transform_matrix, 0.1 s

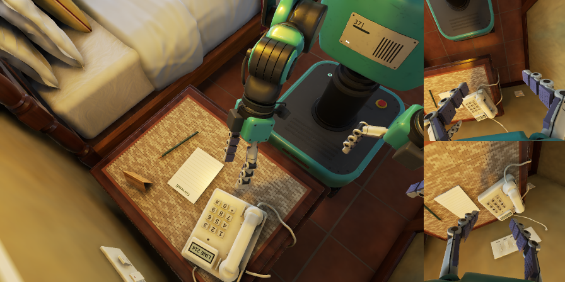R 628 -42 183, 49 11 -87, 44 83 35, 74. L 465 177 249, 0 0 -100, 0 100 0, 116. Camera 778 89 733, -27 -36 -89, -69 72 -8
right matrix: -0.756 0.438 0.487 0.628 0.550 0.828 0.109 -0.042 -0.356 0.350 -0.866 0.183; gripper: 0.074
left matrix: -1.000 0.000 -0.002 0.465 0.000 1.000 0.000 0.177 0.002 0.000 -1.000 0.249; gripper: 0.116

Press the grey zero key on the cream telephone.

right matrix: -0.756 0.438 0.487 0.591 0.550 0.828 0.109 -0.051 -0.356 0.350 -0.867 0.200; gripper: 0.102
left matrix: -1.000 0.000 -0.001 0.465 0.000 1.000 0.000 0.177 0.001 0.000 -1.000 0.250
